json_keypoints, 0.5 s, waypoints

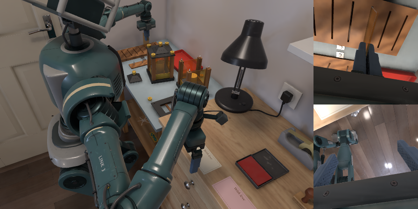R 269 -349 1033, 0 -1 -100, 0 -100 1, 110. L 433 675 880, 2 1 -100, 99 15 2, 2. Base. Camera 64 -730 1597, 22 71 -67, 95 -30 0
{"right": {"points": [269.7, -348.0, 1152.8, 269.1, -283.7, 1032.4, 269.3, -413.7, 1033.2]}, "left": {"points": [431.4, 674.1, 999.9, 444.6, 677.1, 880.2, 422.4, 673.7, 879.8]}, "base": [0.0, 0.0, 0.000]}

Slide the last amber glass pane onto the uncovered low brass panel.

{"right": {"points": [269.7, -348.0, 1153.0, 269.1, -283.6, 1032.6, 269.3, -413.6, 1033.3]}, "left": {"points": [433.2, 669.1, 1032.3, 445.2, 671.5, 912.5, 425.2, 669.1, 912.1]}}
